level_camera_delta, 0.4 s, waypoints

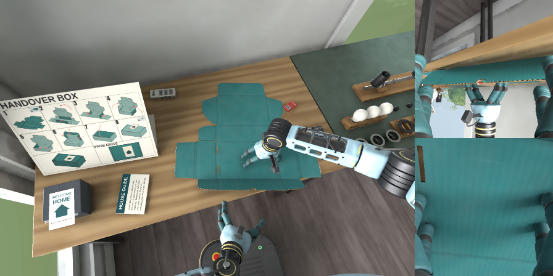R 221 813 296, 0 100 1, -99 0 -17, 112, tips 19 -66 131, 19 66 131, -19 66 132, -19 -66 131. L 124 764 74, 32 67 67, -90 0 43, 112, tips 19 66 131, 19 -66 131, -19 -66 131, -19 66 131. Base. Camera 1607, 2 91 42, 100 -2 0

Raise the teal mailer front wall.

R487488509499508499497t500502500i500494502m500497500r500503501 L500517512502508499500t500500500r500500500 B500500500
